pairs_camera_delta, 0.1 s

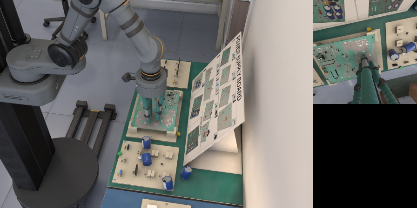R -15 44 1230, 1 70 72, 38 66 -65, 26. Base. Camera 1775, 0 -68 -73

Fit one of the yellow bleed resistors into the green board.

position x=+0 y=+1 z=+1 grip=-2 | base forward=+0 left=+0 turn_left=+0.0
